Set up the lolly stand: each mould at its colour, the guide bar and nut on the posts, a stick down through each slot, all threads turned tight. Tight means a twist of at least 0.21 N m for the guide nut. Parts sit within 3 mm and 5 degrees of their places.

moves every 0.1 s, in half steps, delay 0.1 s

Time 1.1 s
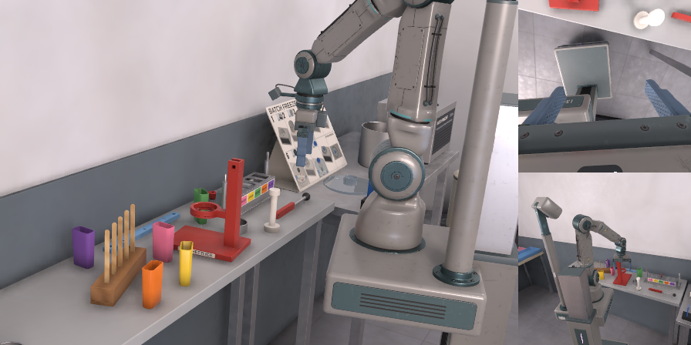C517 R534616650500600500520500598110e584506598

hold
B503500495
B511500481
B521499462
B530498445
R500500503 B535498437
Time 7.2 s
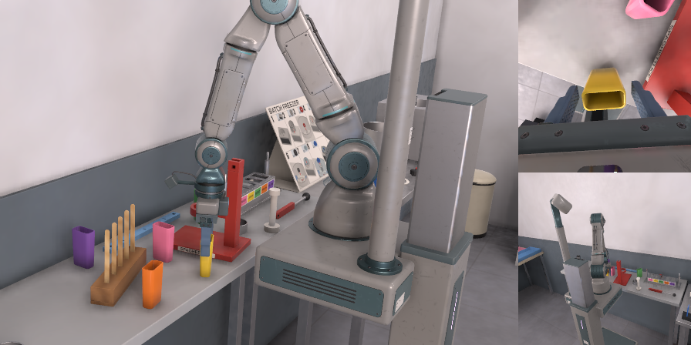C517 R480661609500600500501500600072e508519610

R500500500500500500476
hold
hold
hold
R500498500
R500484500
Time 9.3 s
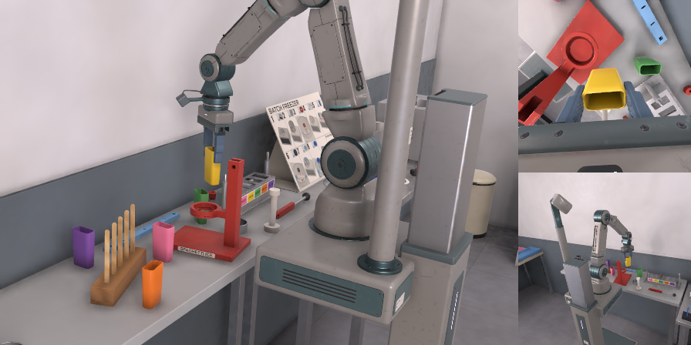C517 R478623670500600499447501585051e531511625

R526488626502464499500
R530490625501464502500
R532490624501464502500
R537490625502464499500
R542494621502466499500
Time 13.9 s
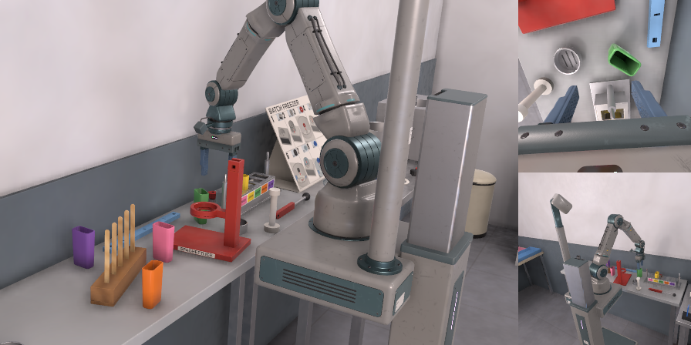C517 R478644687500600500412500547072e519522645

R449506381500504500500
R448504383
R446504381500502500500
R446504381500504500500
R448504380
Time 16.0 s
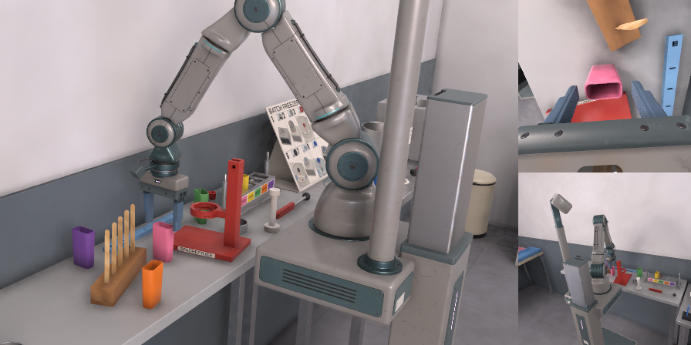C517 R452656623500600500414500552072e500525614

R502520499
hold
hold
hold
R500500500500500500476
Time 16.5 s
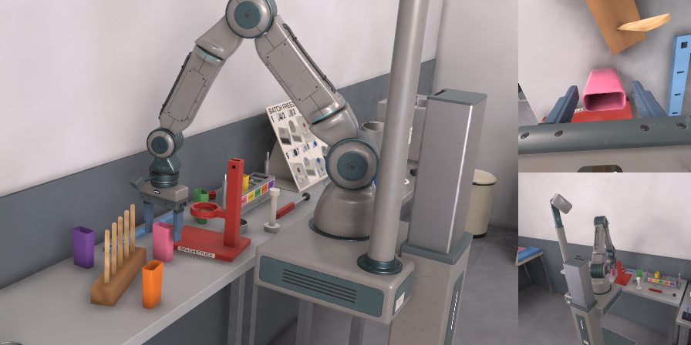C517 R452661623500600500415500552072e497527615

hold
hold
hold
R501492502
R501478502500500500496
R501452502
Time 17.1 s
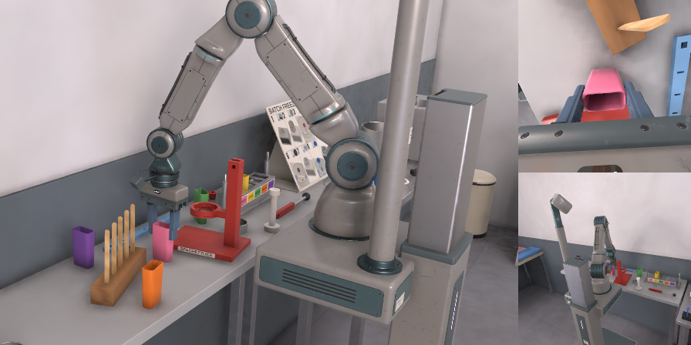C517 R452660623500600500415500552052e498526615

R501422502
R505398509
R513386523
R528392544499498498500
R543412568
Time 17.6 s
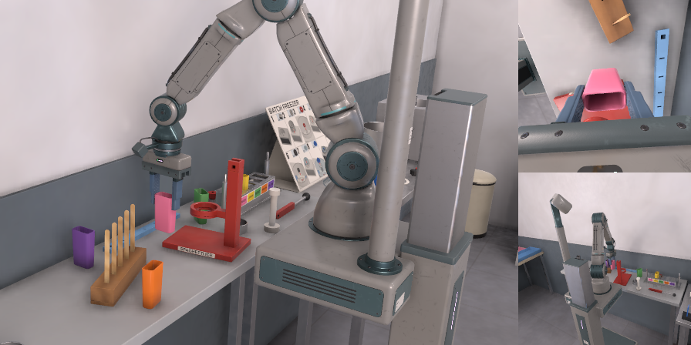C517 R454640626500600500415499552052e513517614

R555440589500498500500
R562466601500498500500
R566482606500496500500
R564488610
R562488610502498499500
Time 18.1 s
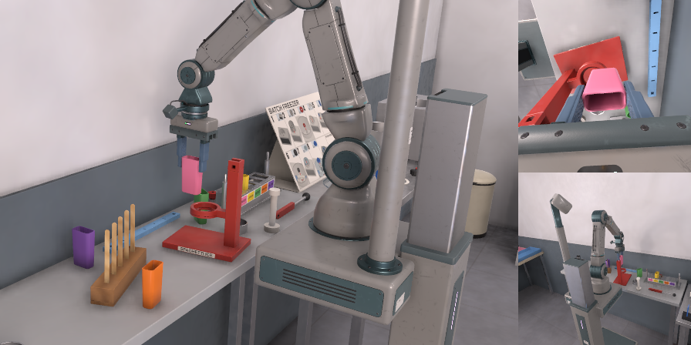C517 R469625652499600500413500549052e530510620

R560486611502496499500
R557486614
R554488616500498500500e494510533
R547488617500498500500
R539486618502496499500
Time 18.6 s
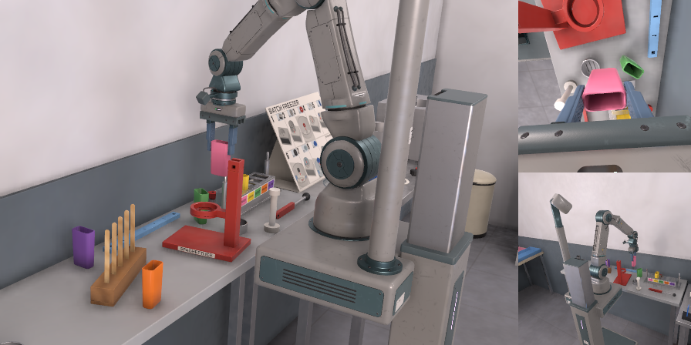C517 R484621682499600499412500547052e530512629

R532488621502496499500
R519494624
R505524604500498500500
R500572570
R498598535
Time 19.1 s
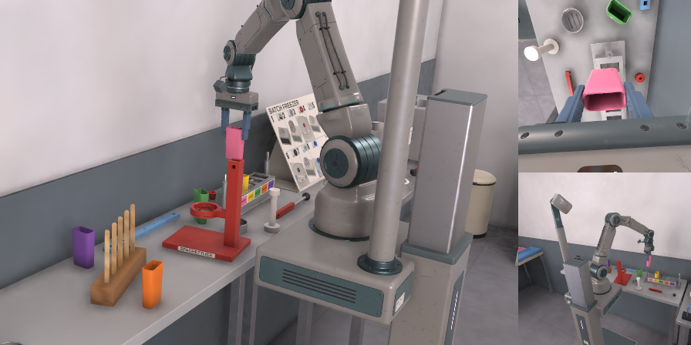C517 R489621710500600499411500545052e525519643

R497596513
R498576501
R502550499
R500526500
hold
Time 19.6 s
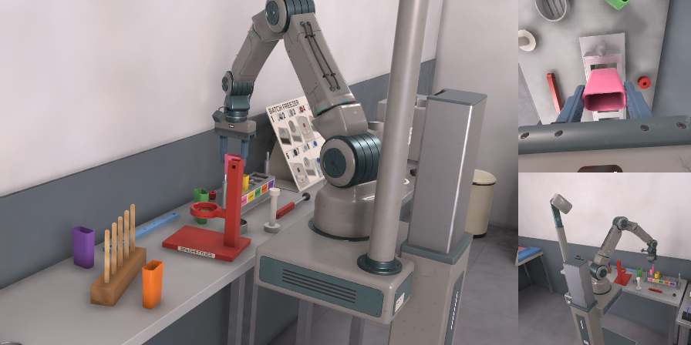C517 R489642715500600500411500545052e519528654

hold
hold
hold
R500508497502498499500
R500516497
R500522497502498499500
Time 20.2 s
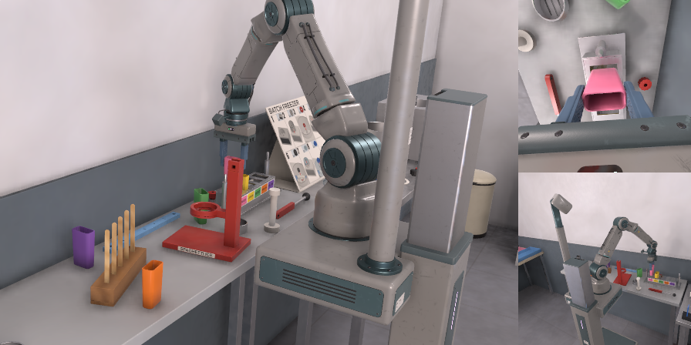C517 R489644714500600500410500545052e518528654

R500528500
R500538500e485518513
R500546500e483522517
R500544500e486520517
R500534500e490516516
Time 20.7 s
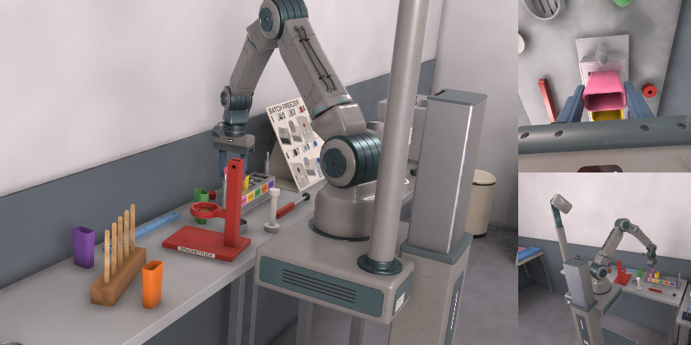C517 R489653714501600501410500544052e515532657

R500524500e493512511
R500516500
R500510500
hold
hold
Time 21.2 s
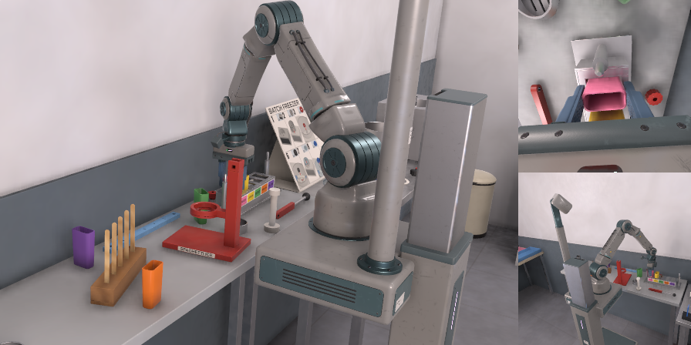C517 R489659714500600501410500544052e513535660

R500500500
hold
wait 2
R500500500500500500520
hold
hold
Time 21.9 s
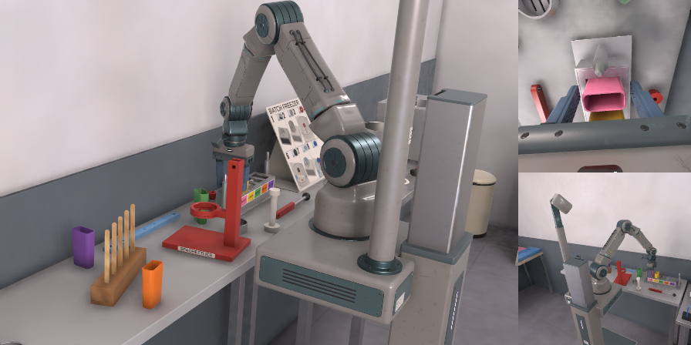C517 R489659714500600501410500544072e513535660

hold
R500496500
R500486500
R497468497500502500500
R492446491500508500500
R478440474500520500500
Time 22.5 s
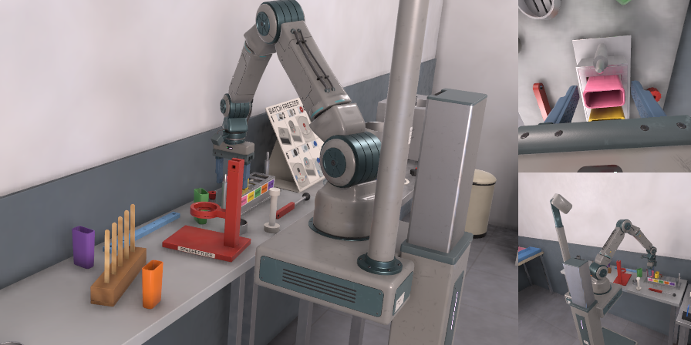C517 R488654714500600501411500545072e515532657

R457462447500538500500
R438486427500554500500
R430496421498560501500
R436498425500558503500
R449502438500548500500e465500451
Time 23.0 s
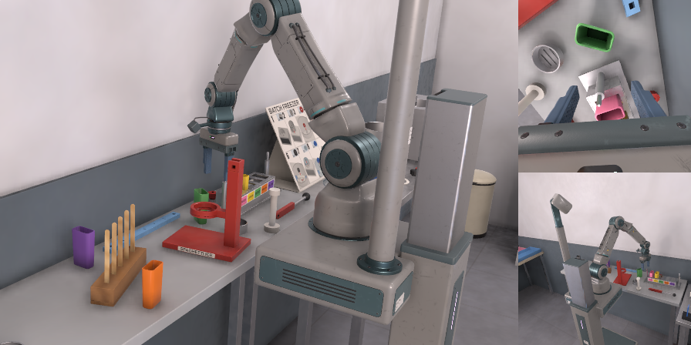C517 R475647698500600500436500577072e508528643

R460510455500536500500e468506464
R477518475498520501500
R492518491
hold
R500504500500500500500
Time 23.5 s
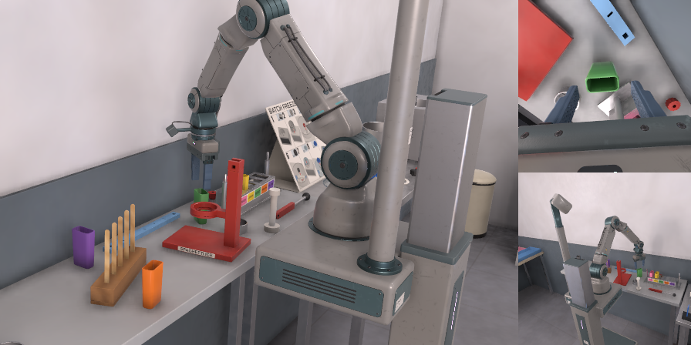C517 R468650690500600500455500589072e503529638

R500500500
hold
R502504499
R503514497
R503528497500502500500
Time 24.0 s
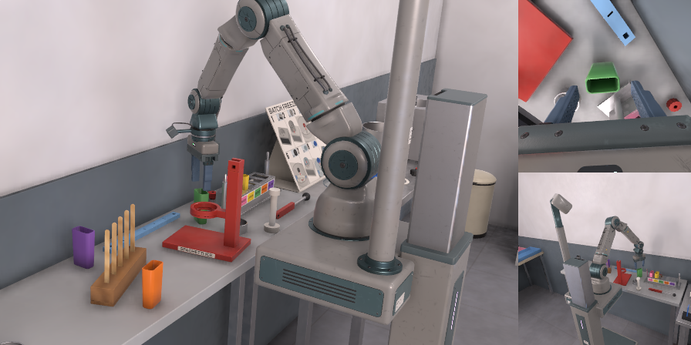C517 R469651689500600500455500589072e503529639

R502542499
R500546500
R500536500
R500522500
R502510499
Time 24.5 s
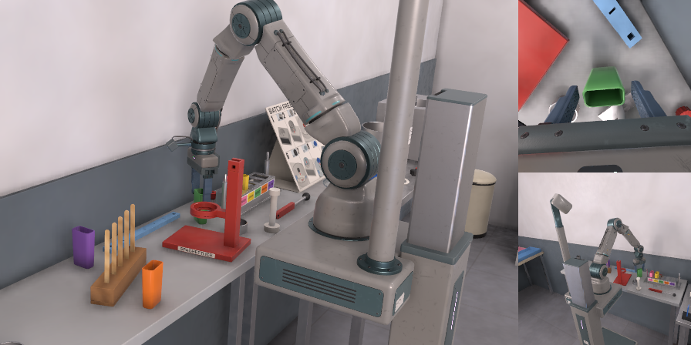C517 R469660689500600500456500590072e499534642

hold
R500500500
hold
R500500500500500500477
hold
hold
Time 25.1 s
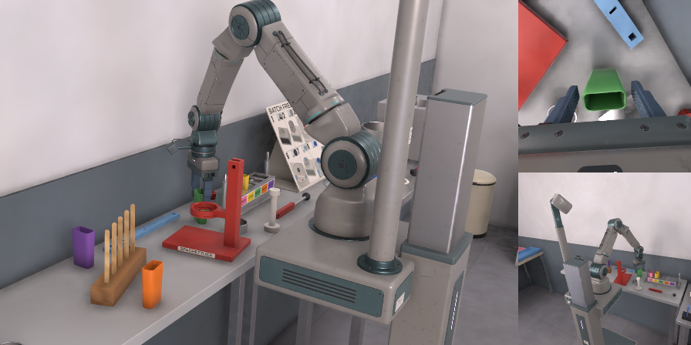C517 R469662689500600500456500590060e499534643

hold
R500494500
R500482500500500500496
R500460500
R500432500
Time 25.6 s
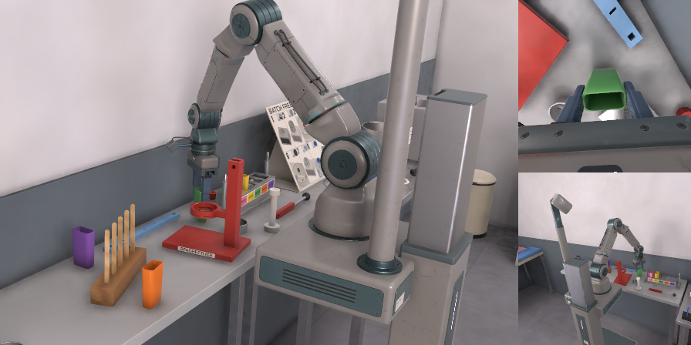C517 R469659689500600500456500590051e500534642

R500406500
R500388500e541452456
R504380505e544454456
R509378511
R520394528499496498500
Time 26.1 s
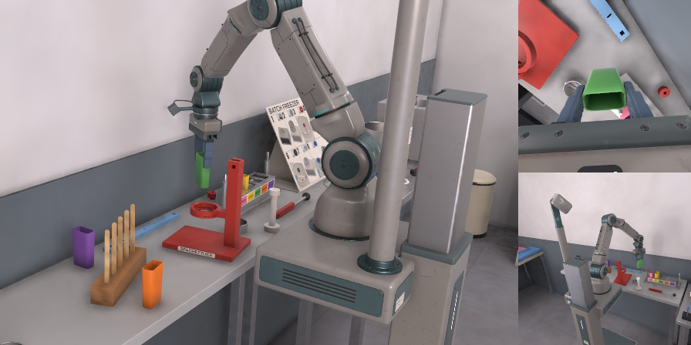C517 R470629690500600500456500590051e512520631

R538426556499490498500
R554462582500484500500
R564486597500478500500
R568496602500468500500
R569500604500458500500
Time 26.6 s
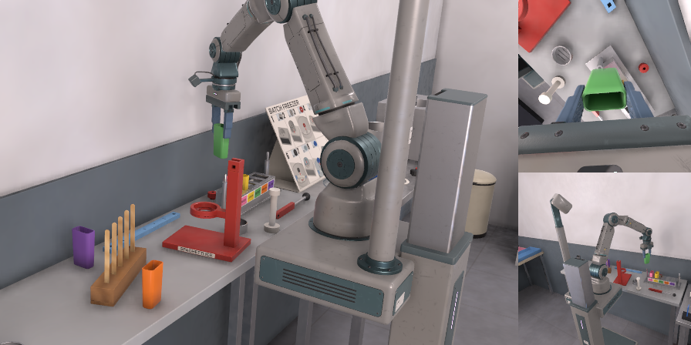C517 R483618711500600499440500580051e518521641

R568504602500450500500
R567510598502444499500e513530567
R556532584502448499500e508534563
R536570556500464500500e498540558
R518598529500480500500
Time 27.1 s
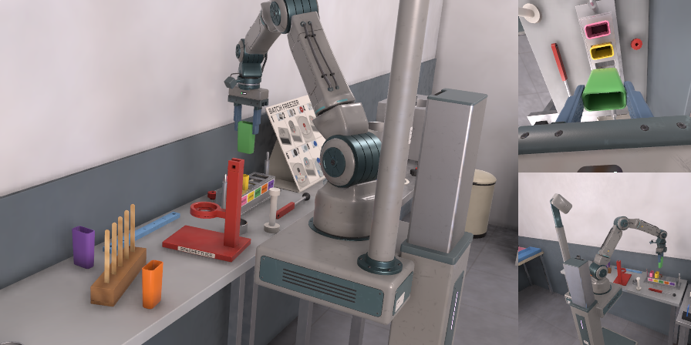C517 R498623733500600500413500550051e521527655

R506596511
R501576502503496500500
R502550499
R502528499500500500500
hold
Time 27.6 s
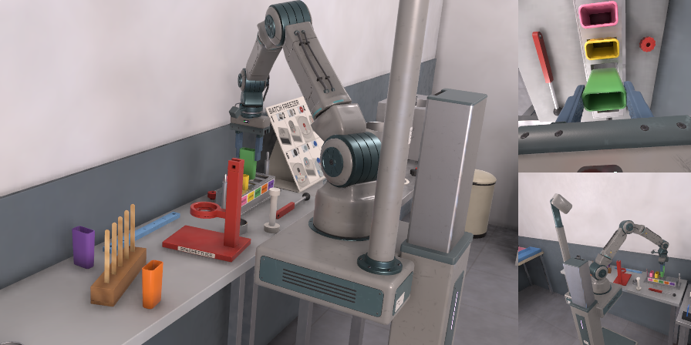C517 R499643735500600500410500544051e519536665

hold
hold
R500500500
R500504500
R499510498501500502500
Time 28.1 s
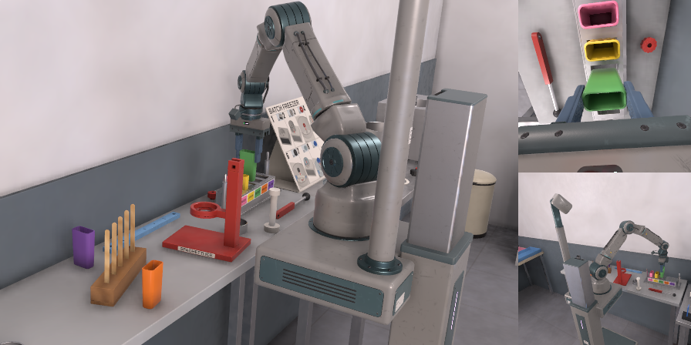C517 R499644735500600500410500545051e519536665

R499516498
R498522501
R498530501
R500542500
R500546500
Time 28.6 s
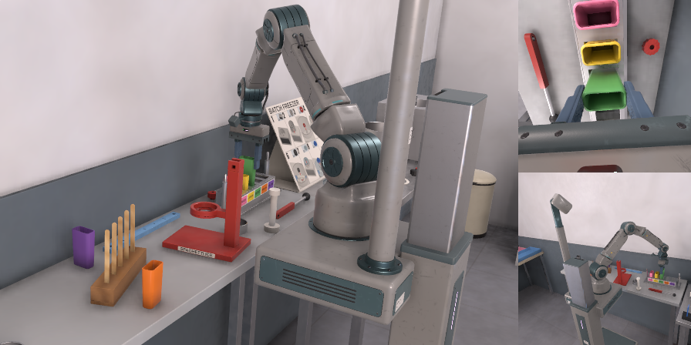C517 R499650735499600500411499545051e518538667

R500540500
R500532500
R502522499
R500514500
R500506500
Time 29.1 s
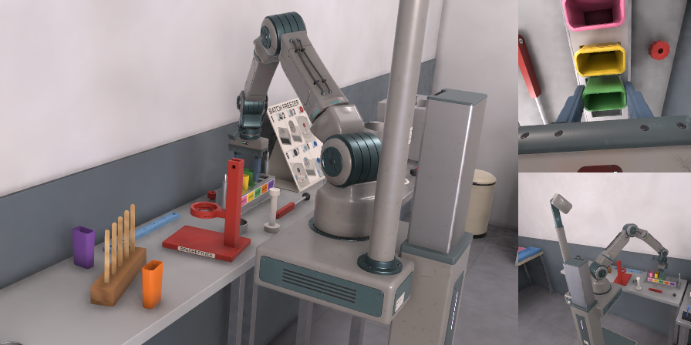C517 R499659735499600500411499545051e517542670

hold
hold
R500500500500500500517
hold
hold
hold
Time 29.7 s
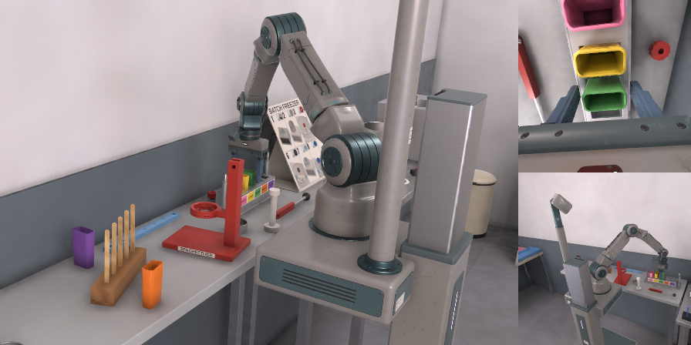C517 R499659735499600500411499545068e517543671

R500494500
R500480500e498492491
R499458498e500480482
R496428495500502500500e506464469
R486412480500506500500e506454457
